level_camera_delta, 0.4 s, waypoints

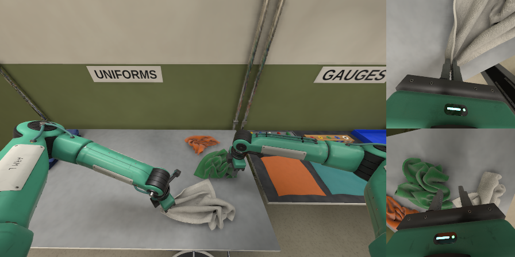R 202 588 368, 0 100 -2, 0 -2 -100, 40. L -123 634 222, 0 100 0, 66 0 -75, 5. Base. Head 0 40. Camera 1506, 0 64 76, 100 0 0

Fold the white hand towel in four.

R500500500 L458499495500518500495 B500500500
